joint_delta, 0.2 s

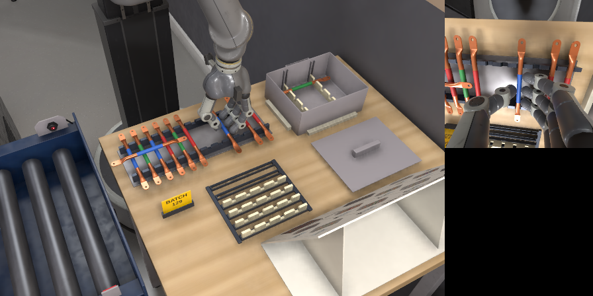R joints 18 44 28 122 -64 35 -43, 496 28 884, 0 -8 -100, 2 100 -8, 9, tips 0 -17 175, 30 16 178, 0 16 178, -30 16 178. Torso joints 863. Base. Camera 1222 -352 1714, -58 30 -75, 47 88 -1

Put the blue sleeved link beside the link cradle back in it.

R522483524505511521483501t500499500i500500500m500500500r500500500 B500500500
